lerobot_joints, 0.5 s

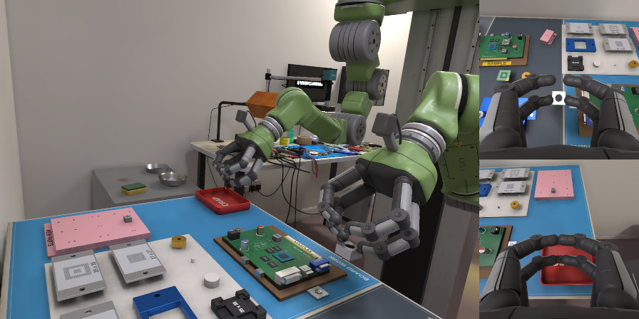R joints -9 -47 70 88 148 73 -96, 542 -169 72, 76 -6 -65, -8 -100 0, 0, tips 18 -7 130, 18 6 130, -18 12 131, -18 -12 131. L joints 4 0 22 109 156 100 -127, 616 204 109, 74 -6 -67, -8 -100 0, 9, tips 18 13 131, 18 -13 131, -18 -16 132, -18 16 132. Torso joints 681. Base. Camera 948 415 289, -60 -77 -23, -80 60 7
{"right_j1.pos": -9.1, "right_j2.pos": -47.0, "right_j3.pos": 69.8, "right_j4.pos": 88.0, "right_j5.pos": 148.1, "right_j6.pos": 73.4, "right_j7.pos": -96.0, "right_grip.pos": 0, "right_thumb_x.pos": 18.4, "right_thumb_y.pos": -7.1, "right_thumb_z.pos": 130.0, "right_index_x.pos": 18.4, "right_index_y.pos": 5.7, "right_index_z.pos": 129.9, "right_middle_x.pos": -18.4, "right_middle_y.pos": 11.7, "right_middle_z.pos": 130.9, "right_ring_x.pos": -18.4, "right_ring_y.pos": -11.7, "right_ring_z.pos": 131.2, "left_j1.pos": 3.6, "left_j2.pos": -0.3, "left_j3.pos": 21.9, "left_j4.pos": 109.1, "left_j5.pos": 155.6, "left_j6.pos": 99.7, "left_j7.pos": -127.0, "left_grip.pos": 7, "left_thumb_x.pos": 18.4, "left_thumb_y.pos": 12.8, "left_thumb_z.pos": 130.7, "left_index_x.pos": 18.4, "left_index_y.pos": -12.5, "left_index_z.pos": 130.7, "left_middle_x.pos": -18.4, "left_middle_y.pos": -16.3, "left_middle_z.pos": 132.1, "left_ring_x.pos": -18.4, "left_ring_y.pos": 16.3, "left_ring_z.pos": 132.1, "t1.pos": 680.9, "forward.pos": 0.0, "left.pos": 0.0, "turn_left.pos": 0.0}

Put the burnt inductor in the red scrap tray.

{"right_j1.pos": -5.8, "right_j2.pos": -48.6, "right_j3.pos": 68.2, "right_j4.pos": 89.3, "right_j5.pos": 151.3, "right_j6.pos": 70.4, "right_j7.pos": -97.8, "right_grip.pos": 0, "right_thumb_x.pos": 18.4, "right_thumb_y.pos": -5.4, "right_thumb_z.pos": 129.2, "right_index_x.pos": 18.4, "right_index_y.pos": 3.7, "right_index_z.pos": 128.9, "right_middle_x.pos": -18.4, "right_middle_y.pos": 6.5, "right_middle_z.pos": 128.4, "right_ring_x.pos": -18.4, "right_ring_y.pos": -6.3, "right_ring_z.pos": 128.6, "left_j1.pos": 3.6, "left_j2.pos": -0.3, "left_j3.pos": 21.9, "left_j4.pos": 109.1, "left_j5.pos": 155.5, "left_j6.pos": 99.7, "left_j7.pos": -127.0, "left_grip.pos": 7, "left_thumb_x.pos": 18.4, "left_thumb_y.pos": 12.6, "left_thumb_z.pos": 130.8, "left_index_x.pos": 18.4, "left_index_y.pos": -13.2, "left_index_z.pos": 130.3, "left_middle_x.pos": -18.4, "left_middle_y.pos": 12.8, "left_middle_z.pos": 109.2, "left_ring_x.pos": -18.4, "left_ring_y.pos": -12.8, "left_ring_z.pos": 109.2, "t1.pos": 680.9, "forward.pos": 0.0, "left.pos": 0.1, "turn_left.pos": 0.0}
